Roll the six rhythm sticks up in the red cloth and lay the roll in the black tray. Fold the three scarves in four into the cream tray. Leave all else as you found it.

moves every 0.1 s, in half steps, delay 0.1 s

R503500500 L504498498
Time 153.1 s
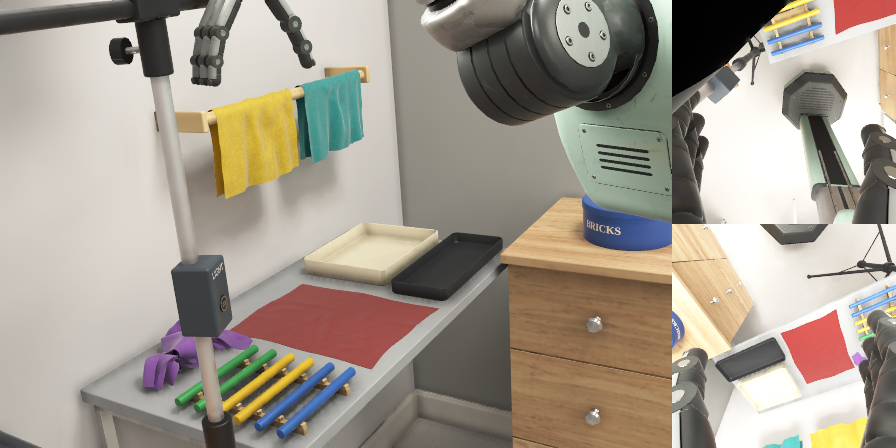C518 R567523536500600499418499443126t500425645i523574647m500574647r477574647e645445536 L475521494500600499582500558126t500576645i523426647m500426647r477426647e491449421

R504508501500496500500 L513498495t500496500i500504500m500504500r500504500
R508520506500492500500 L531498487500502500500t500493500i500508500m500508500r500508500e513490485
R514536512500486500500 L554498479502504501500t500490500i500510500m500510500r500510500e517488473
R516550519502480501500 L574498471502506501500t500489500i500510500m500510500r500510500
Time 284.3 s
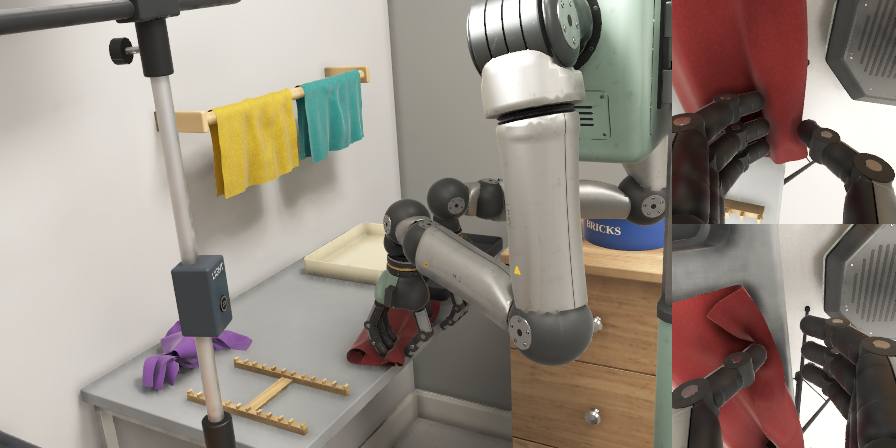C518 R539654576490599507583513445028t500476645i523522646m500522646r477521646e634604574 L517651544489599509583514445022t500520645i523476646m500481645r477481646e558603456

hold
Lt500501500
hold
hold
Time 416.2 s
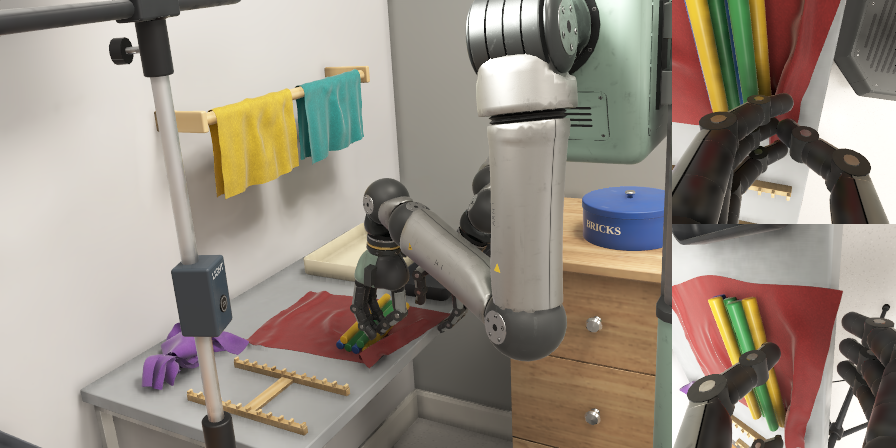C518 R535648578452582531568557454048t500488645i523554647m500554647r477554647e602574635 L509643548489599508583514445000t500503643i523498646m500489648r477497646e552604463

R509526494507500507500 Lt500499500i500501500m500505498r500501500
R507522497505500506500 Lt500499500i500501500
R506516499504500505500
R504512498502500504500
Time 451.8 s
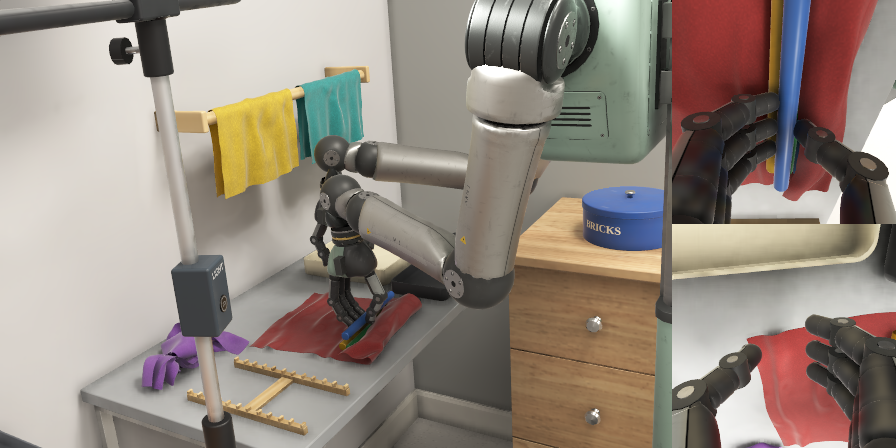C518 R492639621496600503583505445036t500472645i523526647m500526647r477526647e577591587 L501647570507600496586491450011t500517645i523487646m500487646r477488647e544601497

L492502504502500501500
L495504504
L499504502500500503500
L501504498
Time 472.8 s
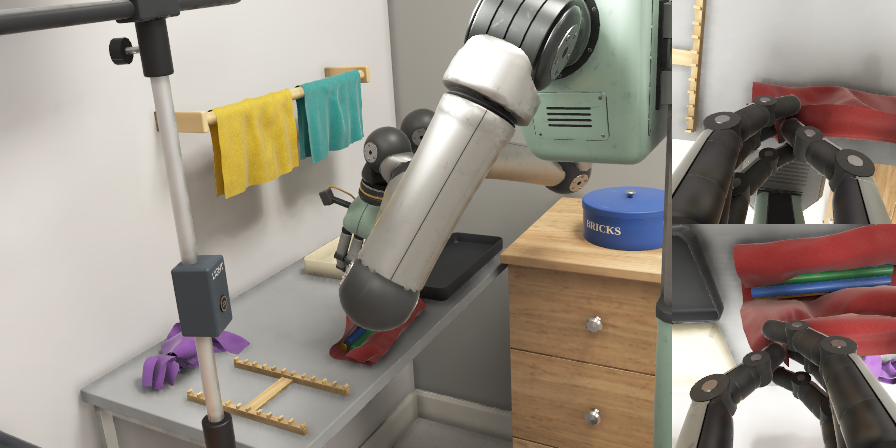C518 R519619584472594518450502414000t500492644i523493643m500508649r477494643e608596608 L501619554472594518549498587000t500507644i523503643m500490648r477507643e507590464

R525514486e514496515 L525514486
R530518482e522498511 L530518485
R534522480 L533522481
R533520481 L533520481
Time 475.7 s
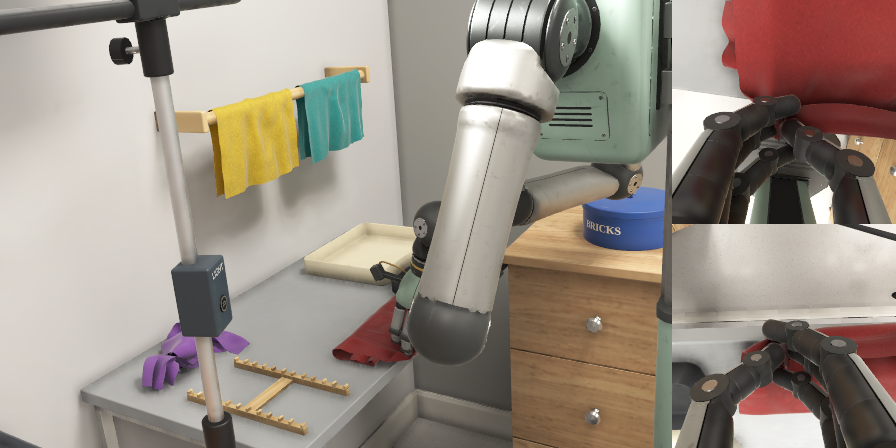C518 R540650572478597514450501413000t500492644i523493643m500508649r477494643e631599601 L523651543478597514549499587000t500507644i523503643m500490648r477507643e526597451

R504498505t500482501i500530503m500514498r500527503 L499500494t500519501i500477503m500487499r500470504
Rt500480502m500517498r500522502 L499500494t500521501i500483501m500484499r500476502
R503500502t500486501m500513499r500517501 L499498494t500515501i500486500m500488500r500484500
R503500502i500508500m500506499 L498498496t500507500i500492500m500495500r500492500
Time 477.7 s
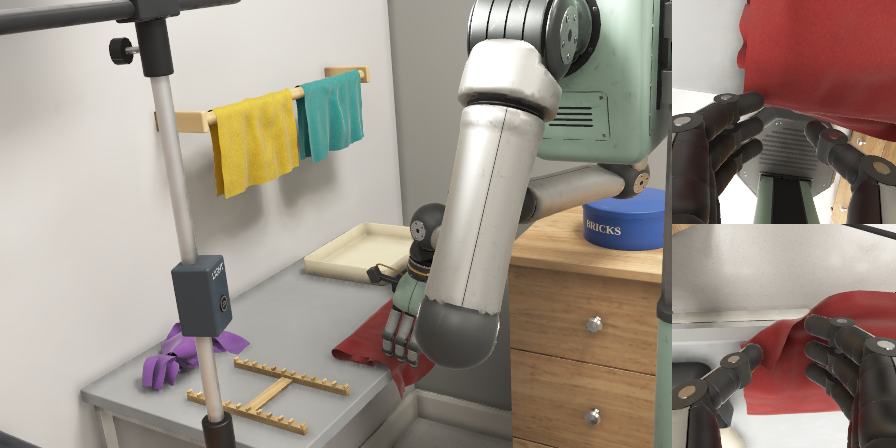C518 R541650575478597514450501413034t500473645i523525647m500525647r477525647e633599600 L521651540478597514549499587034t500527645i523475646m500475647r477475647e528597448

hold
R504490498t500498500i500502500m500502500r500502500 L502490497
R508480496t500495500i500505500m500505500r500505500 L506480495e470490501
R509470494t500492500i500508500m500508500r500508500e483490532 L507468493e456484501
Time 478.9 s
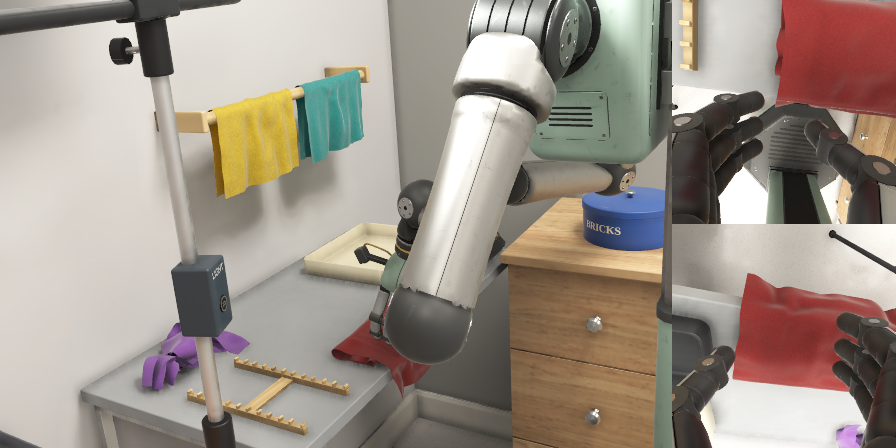C518 R540639574480597512476508403090t500445645i523554647m500554647r477554647e628598603 L515638532480597514552499586034t500527645i523475646m500475647r477475647e521591442

R483490503506470495500 L468490480499504502500
R482492505506470495500 L468490480
R483492503503468495500 L469490478499502502500
R486494502503468495500 L469490481497502500500
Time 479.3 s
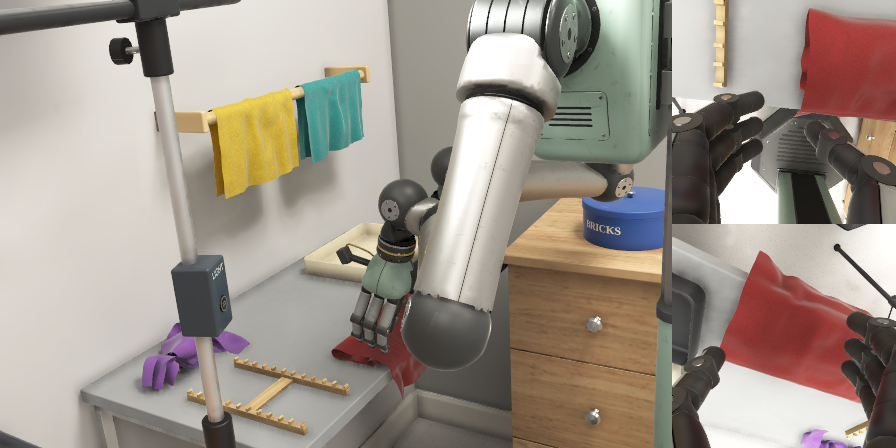C518 R536637575482598511500512401101t500440645i523558647m500559647r477558647e626600598 L508636528479597514553499585034t500527645i523475646m500475647r477475647e525592439

R484494501506470495500 L468490483497504500500
R482496502506470495500 L469490485498504499500e504504501
R478496499503468495500 L469490488497504500500
R475498497502468494500 L469490493497506500500
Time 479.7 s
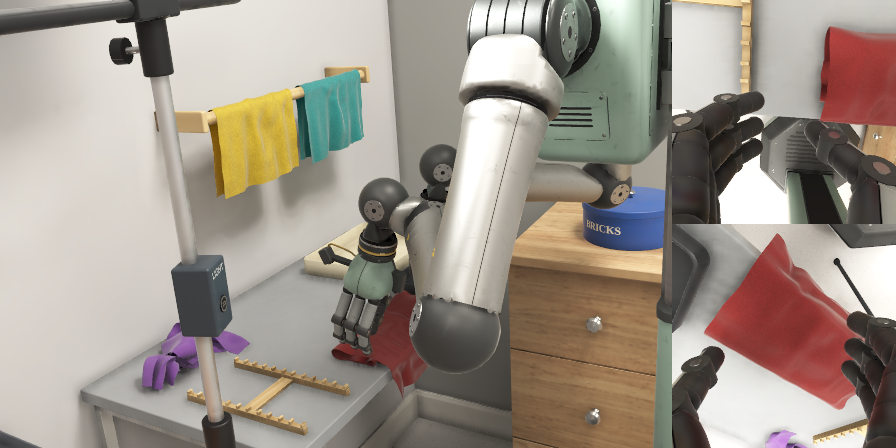C518 R532637575483598511522514403101t500439645i523558647m500559647r477558647e623602595 L501635525481597513556500583034t500527645i523475646m500475647r477475647e526593439

R476500495502470494500 L469492495497508500500
R477500494503468495500e473504479 L472492498497508500500
R476502493503468495500e472502480 L471490499497506500500
R476502493502468494500e471502475 L470490498497506500500
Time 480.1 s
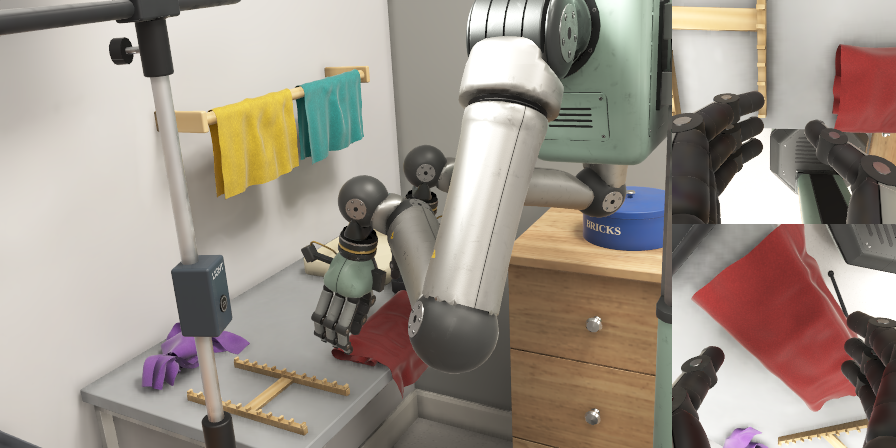C518 R526637574486599509545514412101t500439645i523558647m500559647r477558647e618603589 L494633524481597512560502580034t500527645i523475646m500475647r477475647e527594441

R476502493502470494500e474502474 L470492498497508500500
R476502493501470496500e473502476 L471492499498508499500
R476502493501468496500e472500478 L471490499500506500500
R477504494503468495500e473500479 L473490500499506502500
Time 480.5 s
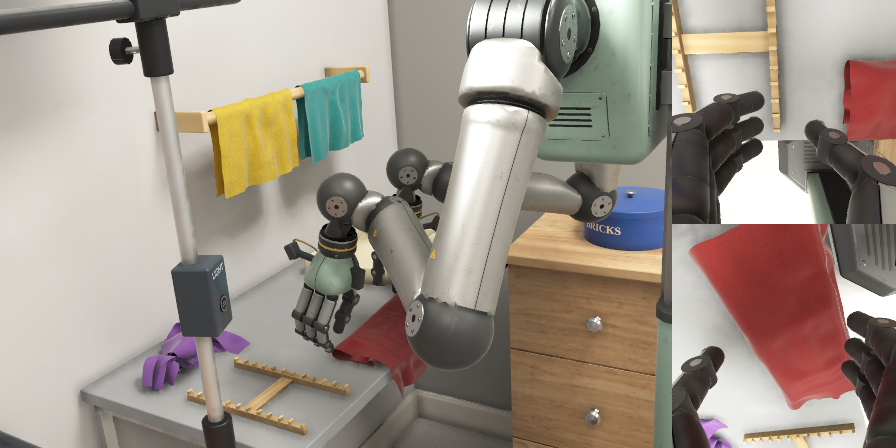C518 R520638572489599506568512427101t500439645i523558647m500559647r477558647e611604583 L486631524482598512565502576034t500527645i523475646m500475647r477475647e526595445

R480506493503470495500e475498480 L474492499497508500500
R482510495499474494500e476498478 L478494497497506500500
R483514496497478493500e476498478 L483494496
R487522494497484493500e481498479 L490496498
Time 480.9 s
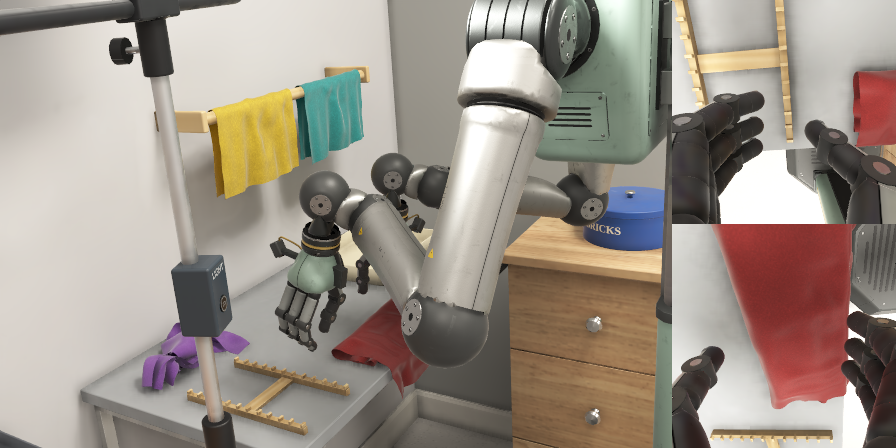C518 R515640571492600504580509441101t500439645i523558647m500559647r477558647e607603579 L481630523483598511568504573034t500527645i523475646m500475647r477475647e525595447

R492526494497488493500 L495496497
R497524498496490495500
R498516499498494496500 L501498498
hold
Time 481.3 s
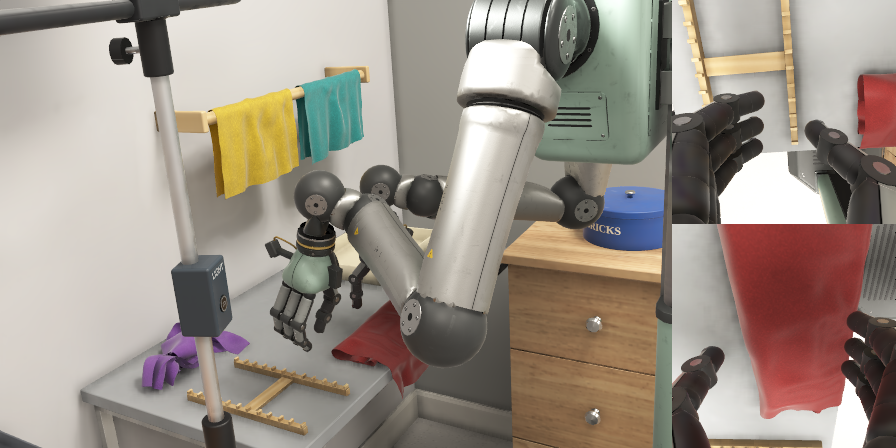C518 R514645570497600501586503449101t500439645i523558647m500559647r477558647e603603575 L480630523483598511568504573034t500527645i523475646m500475647r477475647e525595447

hold
hold
R503500500
L503498500500502500500
L504498501
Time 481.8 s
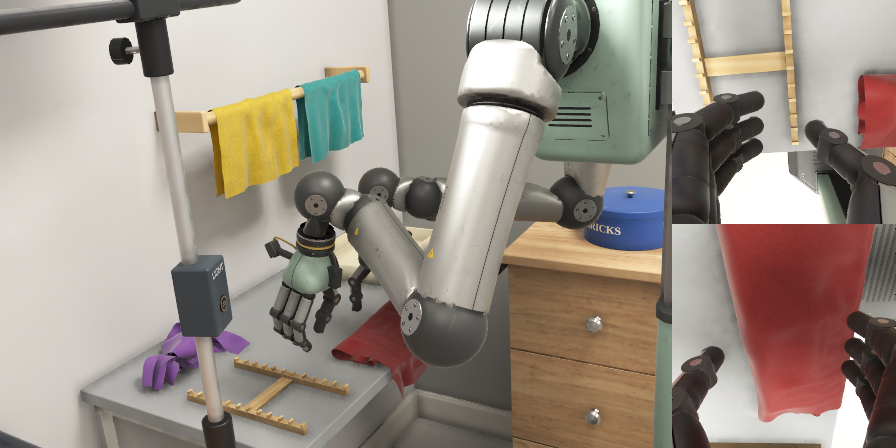C518 R513646570498600502586503449101t500439645i523558647m500559647r477558647e603603574 L480630523483598511568504573034t500527645i523475646m500475647r477475647e525595447

hold
hold
hold
R502502501
R502508501498500499500
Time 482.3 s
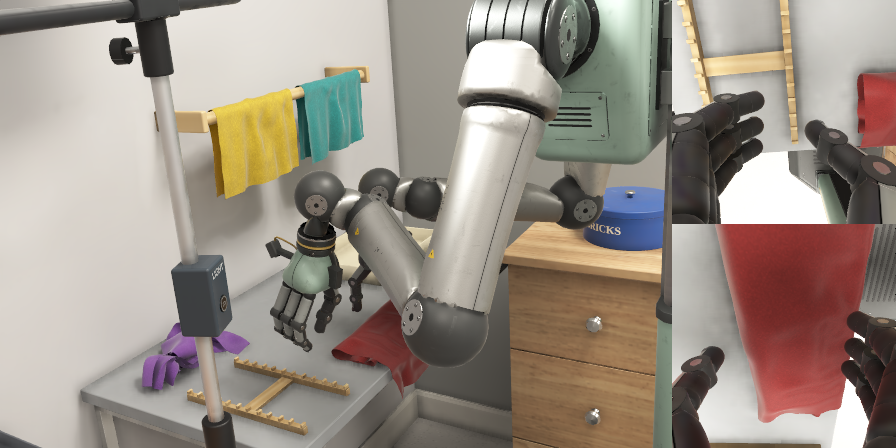C518 R513646570498600502586503449101t500439645i523558647m500559647r477558647e603603574 L480630523483598512569503573034t500527645i523475646m500475647r477475647e525595447

R502514501497500498500
R502516501497500498500
R502518501498500496500
R502520501498500496500
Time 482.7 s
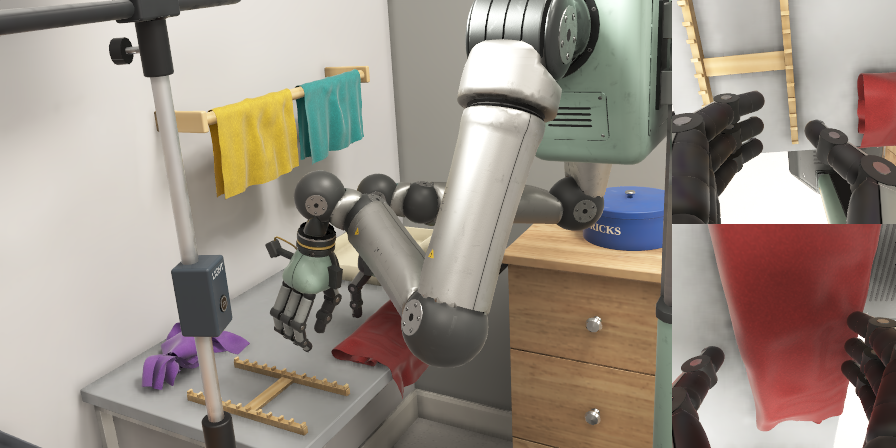C518 R513650570500600500586499449101t500439645i523558647m500559647r477558647e602603572 L480630523483598512569503573034t500527645i523475646m500475647r477475647e525595447

R502514501
R503510500498500499500
R503508500
R502506501
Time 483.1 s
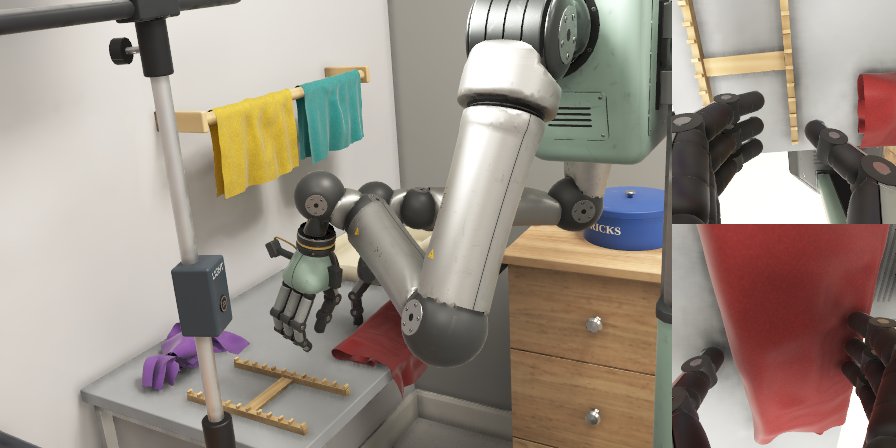C518 R513653570502600498586498449101t500439645i523558647m500559647r477558647e601603571 L480630523483598512569503573034t500527645i523475646m500475647r477475647e525595447

R502506501
hold
hold
hold
hold
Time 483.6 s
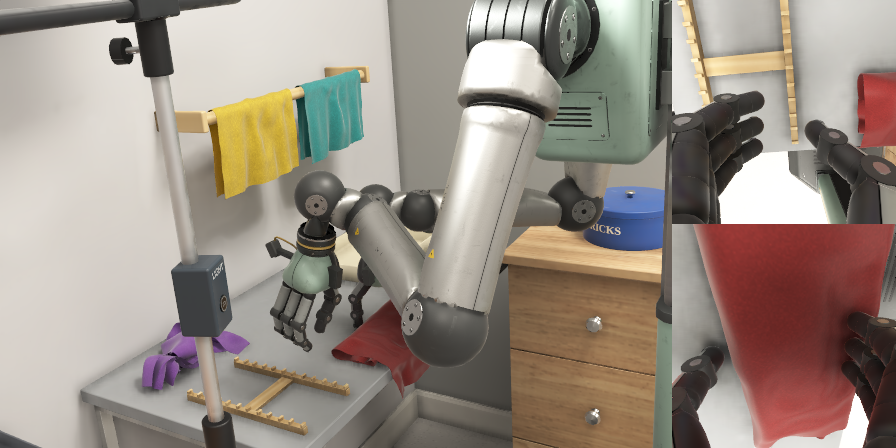C518 R513654570502600499586498449100t500440645i523558647m500558647r477558647e602603571 L480630523483598512569503573034t500527645i523475646m500475647r477475647e525595447

Rt500502500
Rt500506500i500496500m500496500r500497500
hold
Ri500496500m500496500r500497500
Rt500503500i500496500m500496500r500496500
Ri500496500m500496500
Rt500503500i500496500m500496500r500496500
Rt500504500i500496500m500496500r500496500
Rt500504500i500496500m500496500r500496500
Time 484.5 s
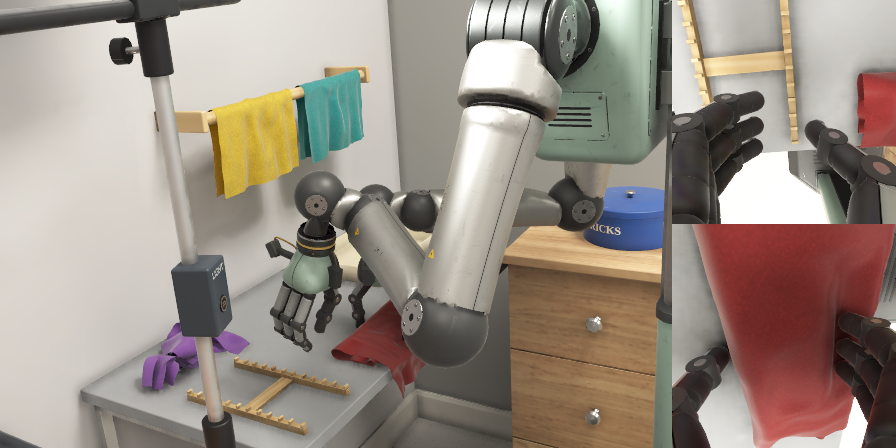C518 R513654570502600499586498449089t500444645i523551647m500551647r477552647e602603571 L480630523483598512569503573034t500527645i523475646m500475647r477475647e525595447

Rt500504500i500495500m500496500r500496500
Rt500504500i500495500m500496500r500496500
Rt500504500i500495500m500496500r500496500
Rt500505500i500495500m500495500r500496500
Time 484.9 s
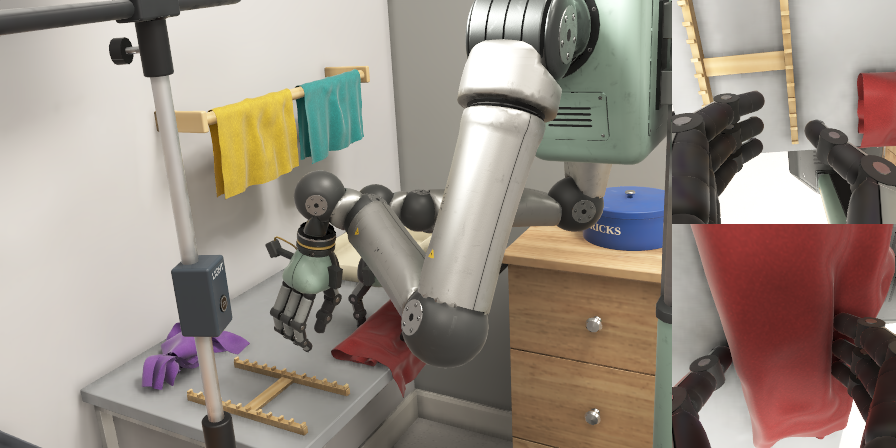C518 R513654570502600499586498449081t500448645i523547647m500547647r477547647e602603571 L480630523483598512569503573034t500527645i523475646m500475647r477475647e525595447

Rt500505500i500495500m500495500r500496500
Rt500505500i500495500m500495500r500496500
Rt500505500i500495500m500495500r500495500
Rt500505500i500495500m500495500
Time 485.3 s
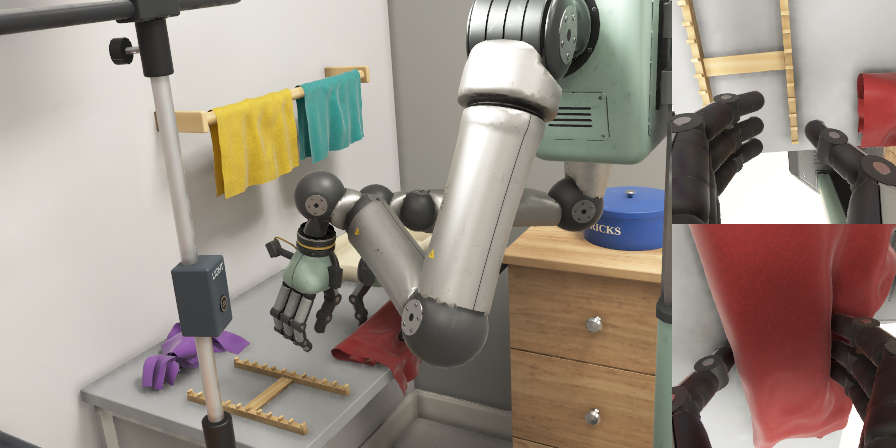C518 R513654570502600499586498449073t500451645i523542647m500542647r477543647e601603571 L480630523483598512569503573034t500527645i523475646m500475647r477475647e525595447

Rt500505500i500495500m500495500r500495500
Rt500505500i500495500m500495500r500495500
Rt500505500i500495500m500495500r500495500
Rt500505500i500495500m500495500r500495500
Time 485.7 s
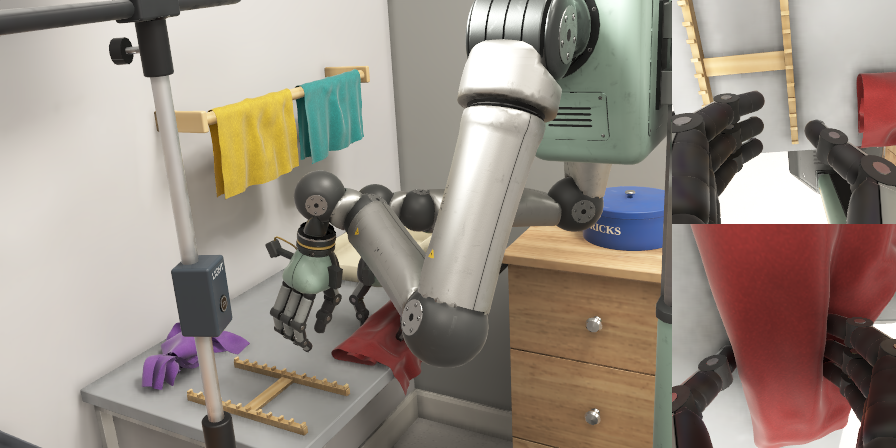C518 R513654570502600498586498449065t500455645i523537647m500538647r477538647e601603571 L480630523483598512569503573034t500527645i523475646m500475647r477475647e525595447

Rt500505500i500495500m500495500r500495500
Rt500505500i500495500m500495500r500495500
Ri500495500m500495500r500495500
Rt500501500i500495500m500495500r500494500
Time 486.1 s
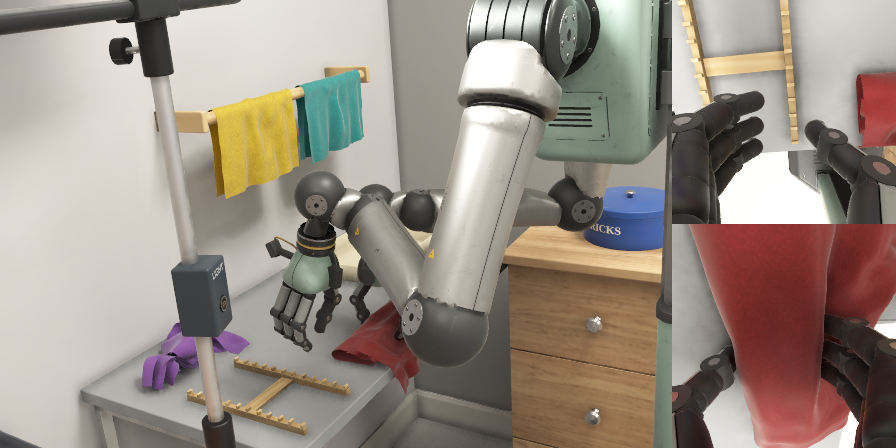C518 R513654570502600498586498449062t500455645i523535647m500535647r477536647e601603571 L480630523483598512569503573034t500527645i523475646m500475647r477475647e525595448

Ri500495500m500494500 L502498501
R502502501t500501500i500495500r500494499
Rt500501500i500494500m500494500r500494499
Rt500501500r500494499
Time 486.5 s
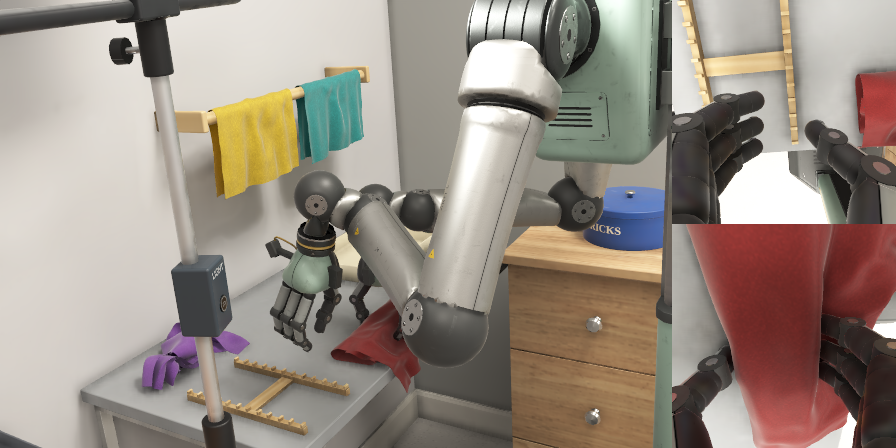C518 R513654570502600498586497449062t500453645i523533647m500533647r477534647e601603571 L480630523483598512569503573034t500527645i523475646m500475647r477475647e525595448

Rt500501500i500494500m500494500
Rt500501500m500494499r500494499
Ri500494499m500494499
Ri500494499m500494499
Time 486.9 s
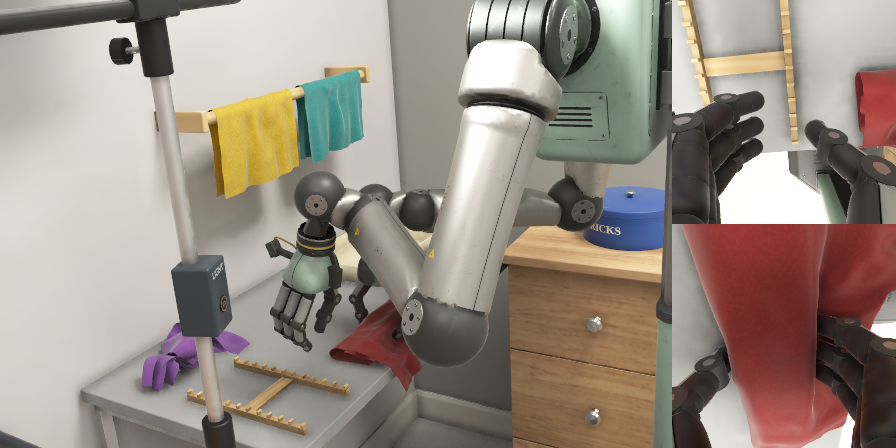C518 R513654570502600498586497449062t500450645i523530647m500530647r477531647e601603571 L480630523483598512569503573034t500527645i523475646m500475647r477475647e525595448

Rr500495500
Rt500503500i500495500m500494500r500495500
Ri500495500r500495500
Ri500495500m500494500r500494500
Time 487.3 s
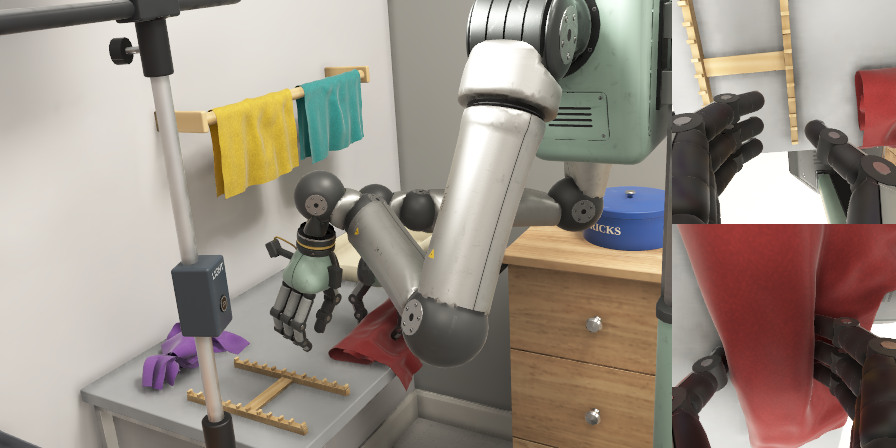C518 R513654570502600498586497449062t500448644i523528647m500528647r477529647e601603571 L480630523483598512569503573034t500527645i523475646m500475647r477475647e525595448

R502502501i500494500m500494500
Rm500493499r500494499
Ri500493499m500493499r500493499
Rt500505501i500498499m500498499r500493499
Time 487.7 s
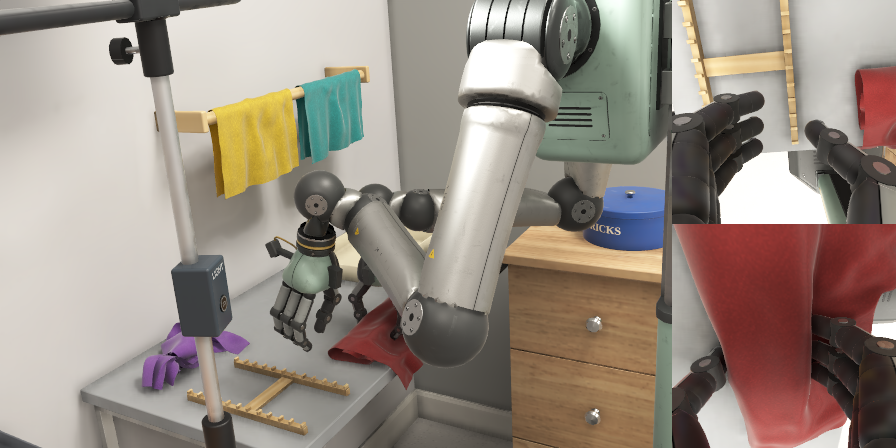C518 R513654570502600498586497449062t500447644i523526647m500526647r477527647e601603571 L480630523483598512569503573034t500527645i523475646m500475647r477475647e525595448

hold
Rt500507501i500497499m500497499r500497499
Rt500511501i500495499m500495499r500495499
Rt500515500i500493498m500493498r500493498
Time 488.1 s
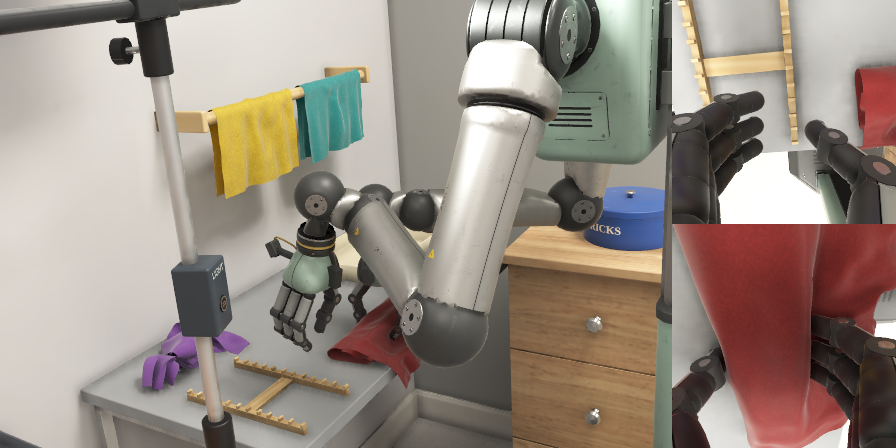C518 R513654570502600498586498449062t500447645i523526647m500526647r477527647e601603571 L480630523483598512569503573034t500527645i523475646m500475647r477475647e525595448

Rt500516500m500492498
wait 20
Rt500517500i500492498r500492498
R502500501t500521500i500490498m500490498r500490498
R502498501t500521499
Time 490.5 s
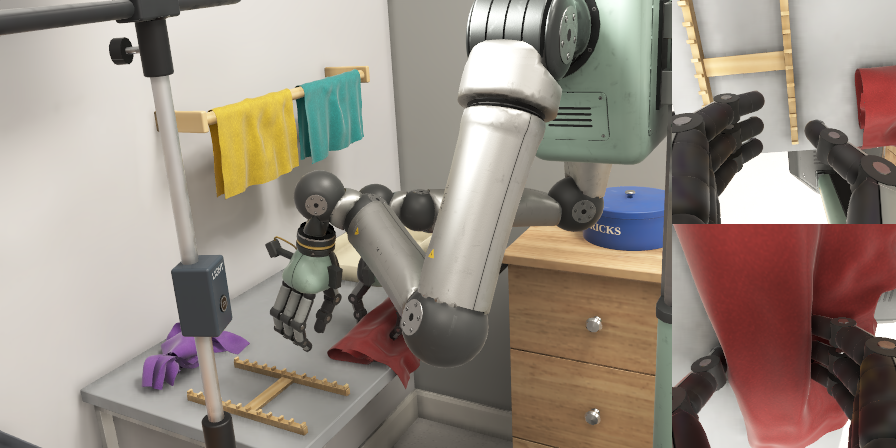C518 R513654570502600498586498449061t500447645i523526647m500526647r477527647e601603571 L480630523483598512569503573034t500527645i523475646m500475647r477475647e525595448

R502496501
Rt500521499
R502496501m500489497r500489497
hold
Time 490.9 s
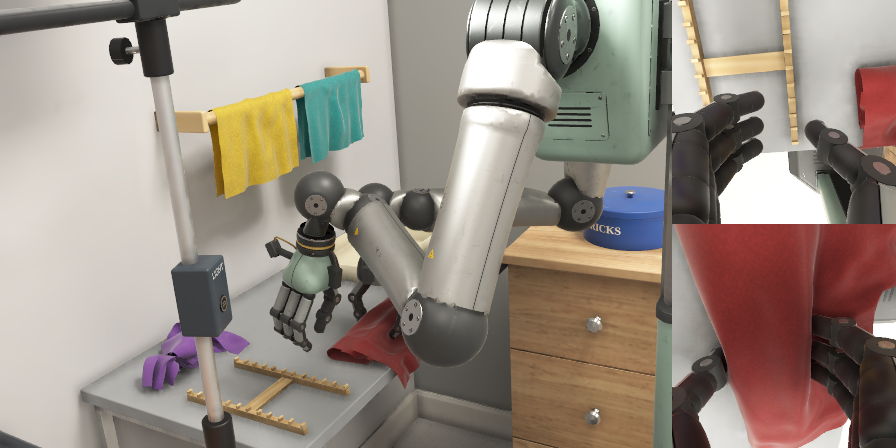C518 R513653570502600498586498449061t500448645i523526647m500526647r477527647e601603571 L480630523483598512569503573034t500527645i523475646m500475647r477475647e525595448

R502498501
hold
R502500501
hold
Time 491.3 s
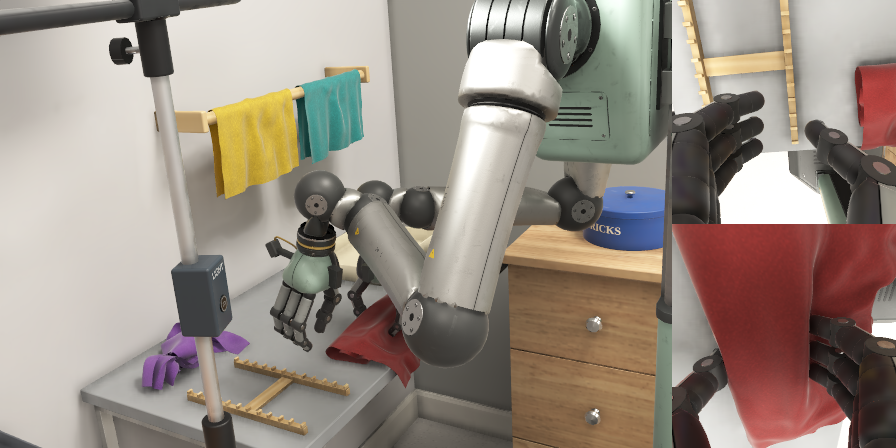C518 R513652570501600499586498449059t500449644i523526647m500526647r477526647e601603571 L480630523483598512569503573034t500527645i523475646m500475647r477475647e525595448

R503502502
R504504501
R504504501t500518499
R504504501t500518499i500492498
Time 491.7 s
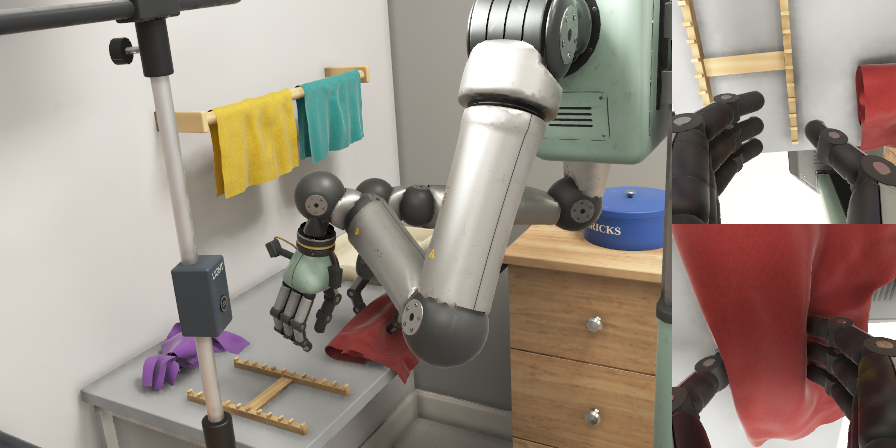C518 R513651570501600499586499449055t500451644i523524646m500524646r477524646e601602572 L480630523483598512569503573034t500527645i523475646m500475647r477475647e525595448

Ri500491498m500491498r500492498
R504506501t500514500i500493499m500492499r500493499
R504506501t500508501i500495500m500494500r500495500
Rt500507500i500496500m500495500r500496500
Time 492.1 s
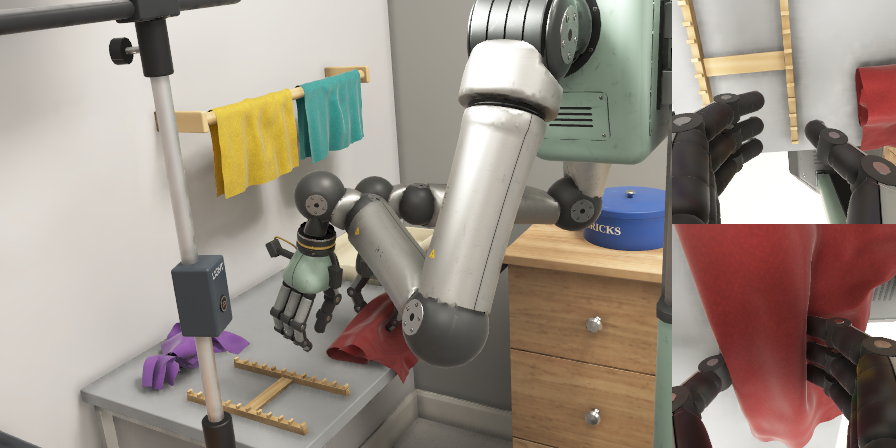C518 R513650570501600499586499449047t500456644i523521646m500521646r477522645e601602572 L480630523483598512569503573034t500527645i523475646m500475647r477475647e525595448

Rt500506500i500495500m500494500r500494500
Rt500507499i500493499m500494499r500493499
Rt500508499i500493499m500493499r500493499
Rt500509499i500493499m500493499r500494499
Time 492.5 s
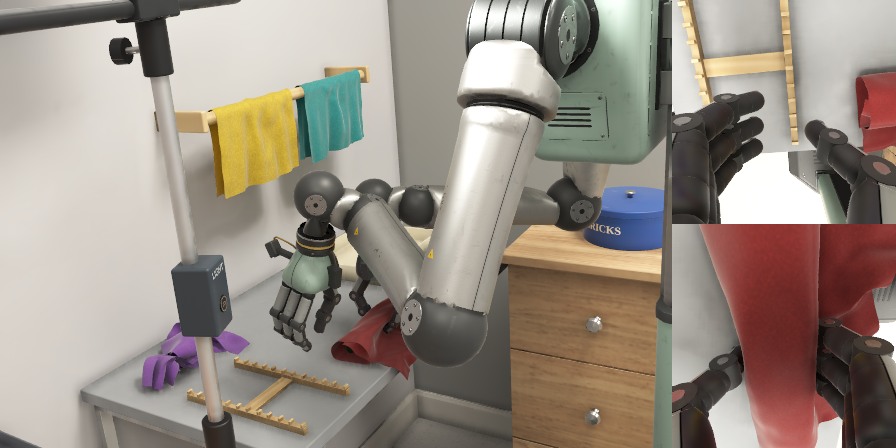C518 R513651570502600499586498449032t500465644i523515646m500514646r477515645e601603572 L480630523483598512569503573034t500527645i523475646m500475647r477475647e525595448

Rt500510498i500494499m500493499r500494499
Rt500511498i500493498m500493498r500493499
Rt500511498i500493498m500493498r500493499
Rt500511498i500493498m500492498r500493499
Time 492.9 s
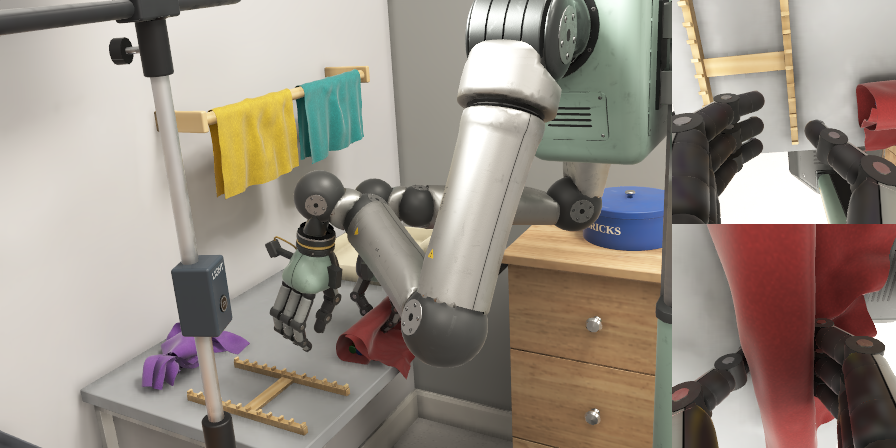C518 R513651570502600499586498449022t500470644i523510645m500510646r477510645e601603571 L480630523483598512569503573034t500527645i523475646m500475647r477475647e525595448

Rt500511498i500492498m500492498r500493498
Ri500492498m500492498r500493498
Rt500511498i500492498m500492498r500493498
Rt500512497
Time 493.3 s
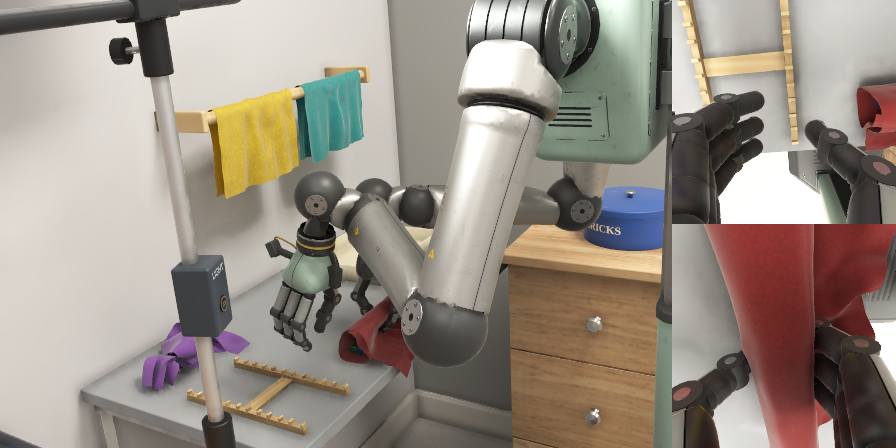C518 R513651570502600499586498449018t500472644i523508646m500508646r477508646e601603571 L480630523483598512569503573034t500527645i523475646m500475647r477475647e525595448

Ri500492497m500492497r500493497
hold
Rm500492497r500493497
Ri500492497
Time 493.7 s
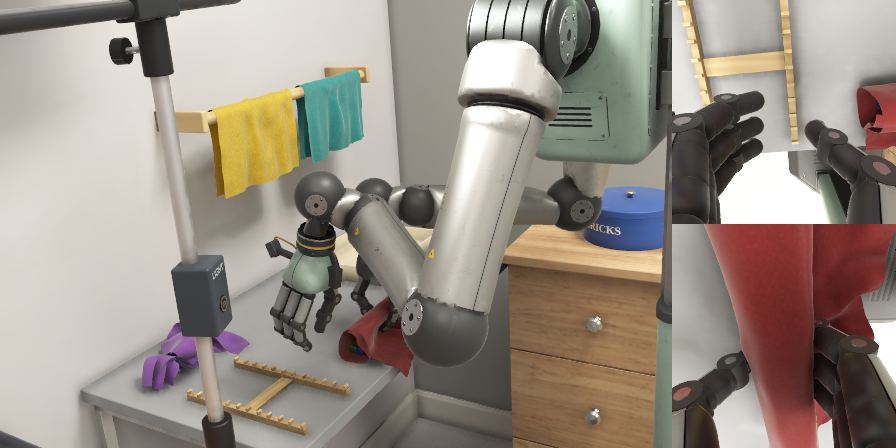C518 R513651570502600499586498449018t500472644i523508646m500507646r477507646e601602572 L480630523483598512569503573034t500527645i523475646m500475647r477475647e525595448

hold
Rm500492497
hold
hold
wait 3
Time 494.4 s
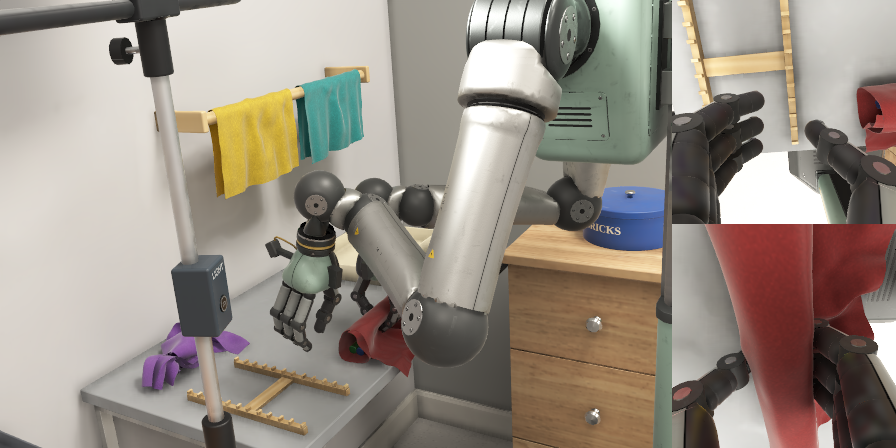C518 R513651570502600499586498449018t500472644i523507646m500507646r477507646e601602572 L480630523483598512569503573034t500527645i523475646m500475647r477475647e525595448

hold
hold
hold
hold
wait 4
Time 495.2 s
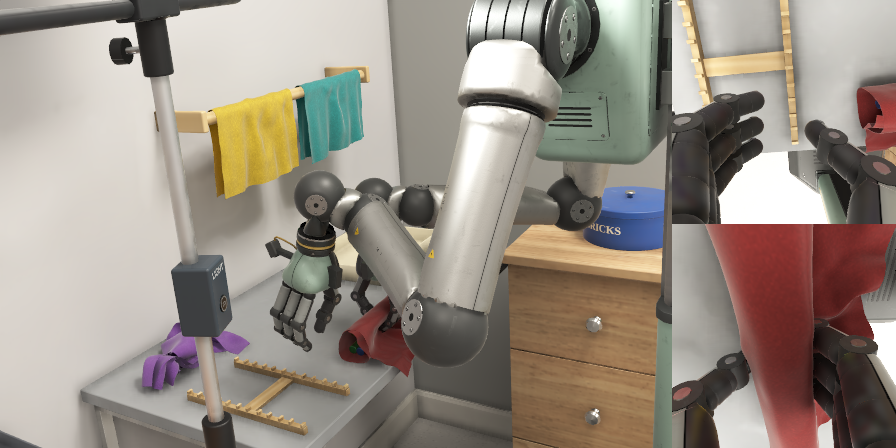C518 R513651570502600499586498449017t500472644i523507646m500507646r477507646e601602572 L480630523483598512569503573034t500527645i523475646m500475647r477475647e525595448

hold
hold
hold
hold
hold
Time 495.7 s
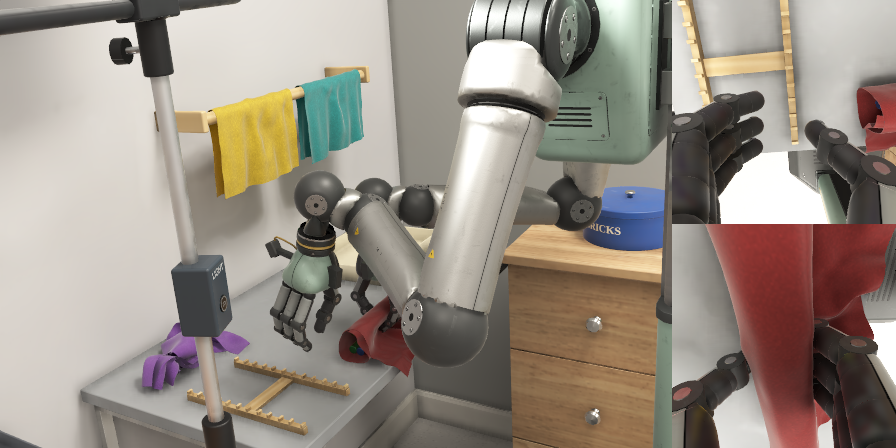C518 R513651570502600499586498449017t500472644i523507646m500507646r477507646e601602572 L480630523483598512569503573034t500527645i523475646m500475647r477475647e525595448

hold
hold
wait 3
R502500501
R502498501
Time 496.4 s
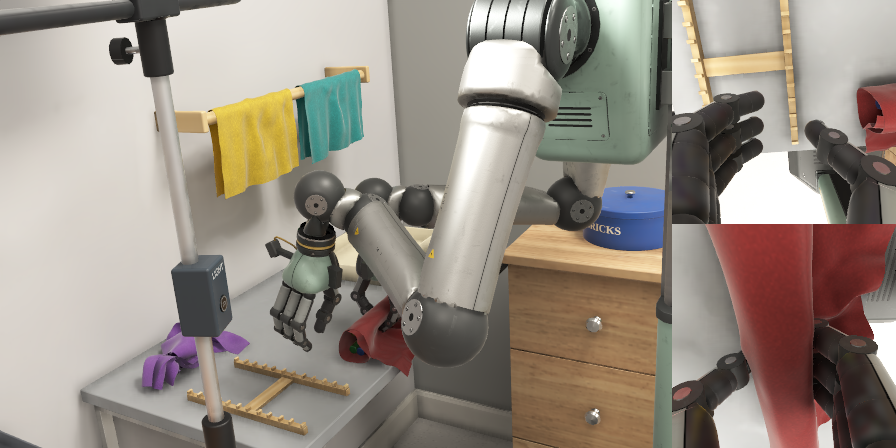C518 R513651570502600499586498449017t500472644i523507646m500507646r477507646e601602572 L480630523483598512569503573034t500527645i523475646m500475647r477475647e525595448

R502496501
R502494501
R502492501t500512497r500493498
R502490501t500512497
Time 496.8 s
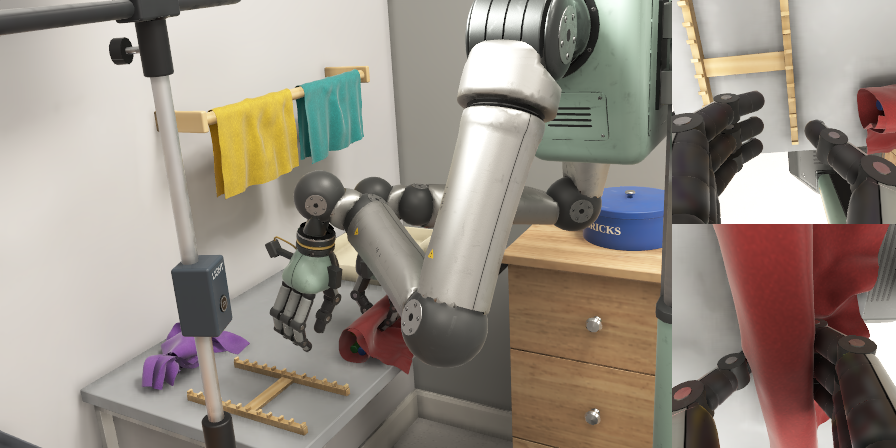C518 R513650571502600499586498449016t500473644i523506646m500506646r477506645e601602572 L480630523483598512569503573034t500527645i523475646m500475647r477475647e525595448

R502490501i500493497m500492497
R503492500
R503492500t500512497r500493497
R502492501
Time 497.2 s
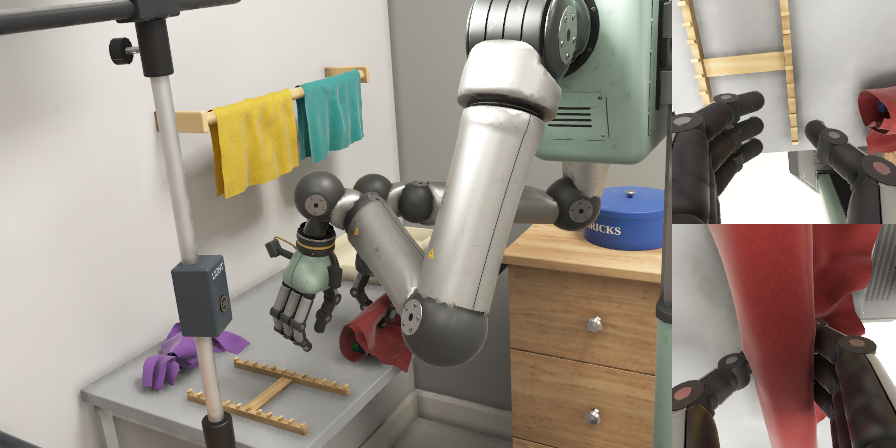C518 R513649570502600498586498449015t500473644i523506646m500506646r477506646e601602572 L480630523483598512569503573034t500527645i523475646m500475647r477475647e525595448

R502490501
R502490501
R500488500
R500486500502500501500
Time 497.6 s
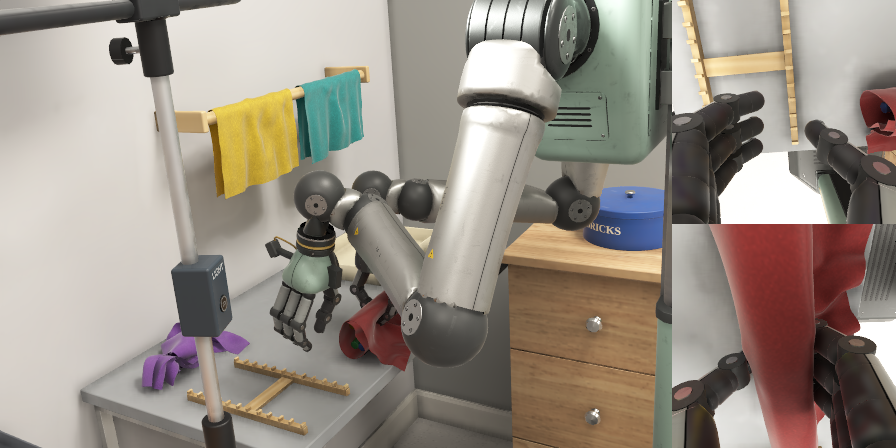C518 R513647571502600499586498449015t500473644i523506646m500506646r477506646e600602572 L480630523483598512569503573034t500527645i523475646m500475647r477475647e525595448

R502484501502500504500
R500482503502502504500
R500482503
R500480503500502503500
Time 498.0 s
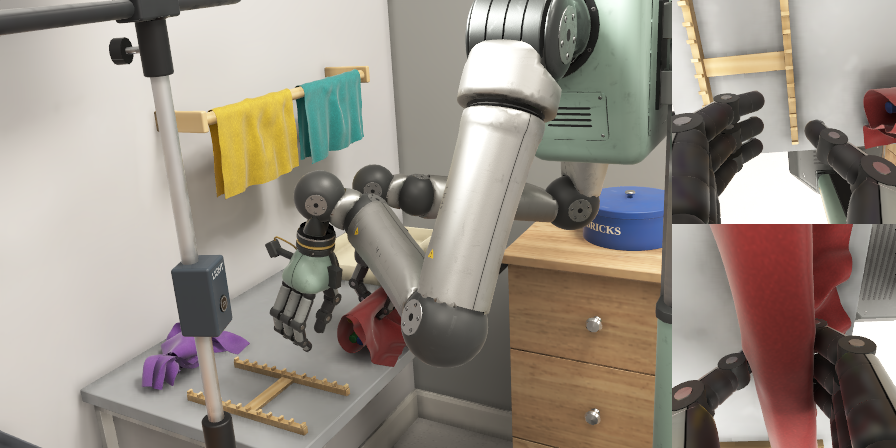C518 R512644571500600500586500448015t500473644i523506646m500506646r477506646e600602573 L480630523483598512569503573034t500527645i523475646m500475647r477475647e525595448

R502482501502502504500
R502482501
R500484503502500501500
R500488500502500501500
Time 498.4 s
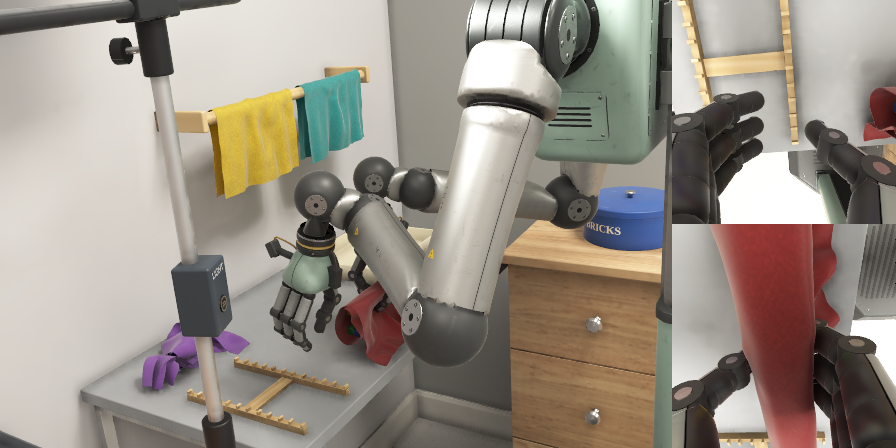C518 R512641571498600501585502447015t500473644i523506646m500506646r477505646e600602574 L480630523483598512569503573034t500527645i523475646m500475647r477475647e525595448

hold
hold
R503498502
hold
hold
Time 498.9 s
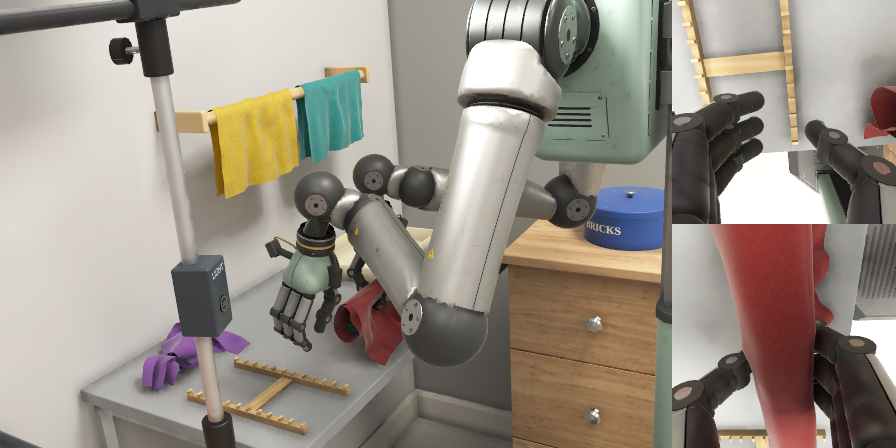C518 R512640571498600502585503447015t500473644i523506646m500506646r477505646e600602575 L480630523483598512569503573034t500527645i523475646m500475647r477475647e525595448

R503498500
hold
hold
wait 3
R499490504500500503500
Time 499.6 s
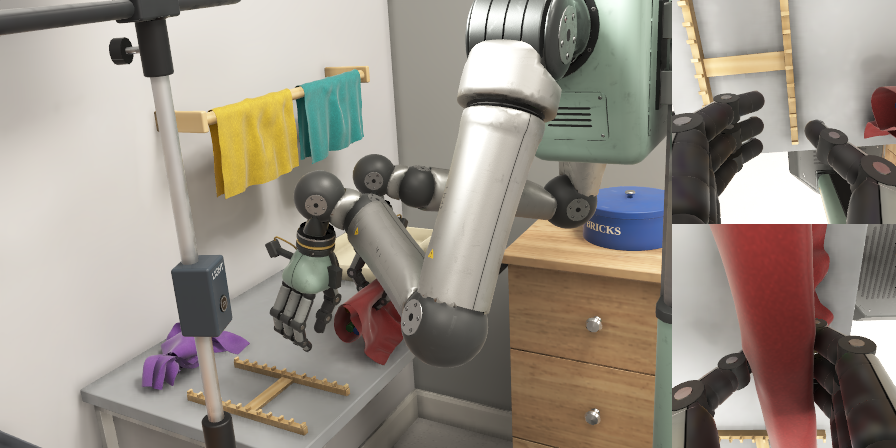C518 R512640571498600502585503447015t500473644i523506646m500506646r477505646e600602575 L480630523483598512569503573034t500527645i523475646m500475647r477475647e525595448

R499480509504500505500
R495470514504500508500
R493462517504500508500
R494460523504500508500
